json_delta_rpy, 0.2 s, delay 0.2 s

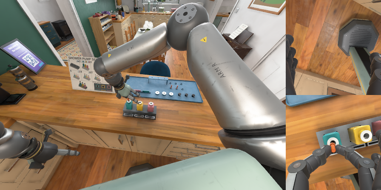R 559 -7 1104, 24 -20 -95, -49 -87 6, 3, tips 0 -11 145, 23 77 145, 0 9 147, -23 78 145. L 299 361 1038, 0 0 -100, 0 -100 0, 126, tips 0 76 145, 23 -74 147, 0 -74 147, -23 -74 147. Base. Camera 132 -14 1589, 65 -15 -75, -22 -98 0

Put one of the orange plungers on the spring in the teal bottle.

{"right": {"position": {"x": 0.5, "y": -1.5, "z": -7.8}, "grip": 0.00}}
